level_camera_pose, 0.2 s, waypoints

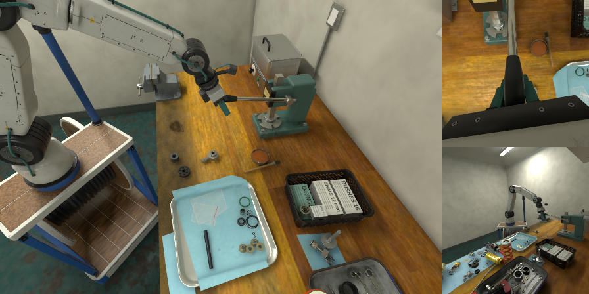R 14 523 619, 40 91 7, 35 -8 -93, 29. Camera 1557, 0 76 65, 100 0 0
R503631405540591507535492407029

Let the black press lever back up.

R508618406543590509538491408000
